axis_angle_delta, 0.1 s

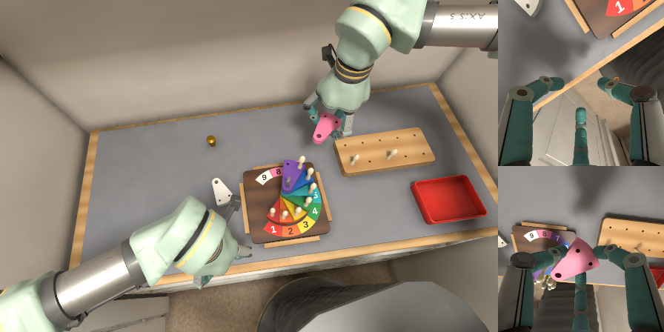R 559 -102 196, 1 0 -100, -56 -83 0, 41, tips 0 -30 146, 24 14 146, -24 14 146. L 372 218 124, 0 -1 -100, -28 -96 1, 55, tips 0 35 147, 30 -18 146, -31 -18 146. Base. Camera 284 151 683, 43 -9 -90, -30 -95 -5

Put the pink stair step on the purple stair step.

right position: -2.7 7.5 1.8; rotation: 0.00 0.00 1.00 27.3; gripper: 2.7; thumb: 0.0 1.3 -0.5; index: -1.2 -1.0 -0.5; middle: 1.3 -1.1 -0.6
left rotation: -0.94 -0.33 -0.01 0.1; gripper: 5.5; index: 0.0 0.0 0.0; middle: 0.1 0.0 0.0
base: 0.0 0.0 0.0
